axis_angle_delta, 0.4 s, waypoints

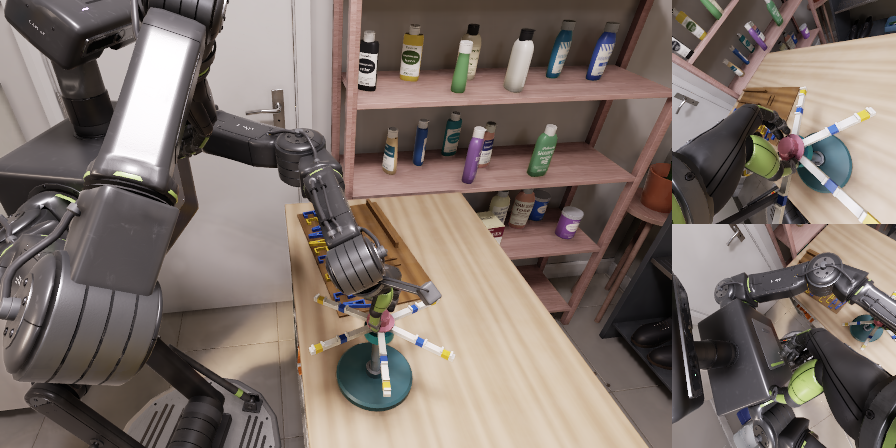R 172 -92 528, -82 1 -57, 42 68 -60, 49, tips 15 15 124, 21 79 125, 4 79 125, -12 80 122, -27 82 110. L 511 -70 184, 1 0 -100, -31 -95 0, 39, tips 15 -19 124, 24 -74 125, 7 -73 125, -10 -40 66, -21 -39 60. Base. Camera 488 -596 759, -9 80 -59, 99 13 2

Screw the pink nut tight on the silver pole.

right position: 0.0 0.0 0.0; gripper: 5.0; thumb: 0.0 0.0 0.0; index: 0.0 0.0 0.0; middle: 0.0 0.0 0.0; ring: 0.0 0.0 0.0; little: 0.0 0.0 0.0
left position: 0.0 -0.1 0.1; gripper: 2.5; thumb: 0.0 -0.7 0.0; index: 0.0 1.0 0.0; middle: 0.0 0.9 0.0; ring: 0.0 -0.1 -0.1; little: 0.0 0.0 0.0
base: 0.0 0.0 0.0
